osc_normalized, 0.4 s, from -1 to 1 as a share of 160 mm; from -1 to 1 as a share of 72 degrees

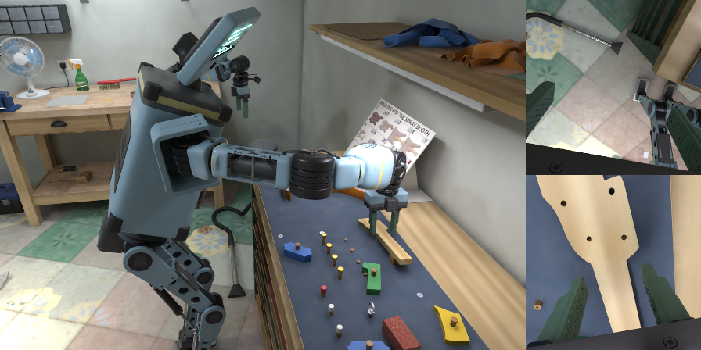R 563 -421 58, -2 -12 -99, 98 -18 0, 53. L 374 415 191, 1 0 -100, -2 -100 0, 110. Base. Camera -54 -1164 711, 28 84 -46, 95 -32 -2

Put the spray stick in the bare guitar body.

[-0.003, -0.014, -0.088, -0.001, -0.002, -0.003, 0.06, 0.000, 0.000, 0.000, 0.000, 0.000, 0.000, -1.00, 0.000, 0.000, 0.000]
